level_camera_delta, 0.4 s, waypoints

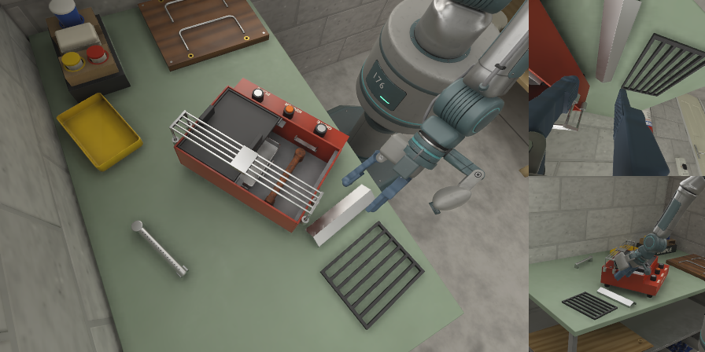R 272 586 190, -41 79 -45, 65 -10 -76, 58. Base. Camera 714, 7 92 39, 100 -7 0

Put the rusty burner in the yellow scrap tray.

R459461538511483493500 B500500500
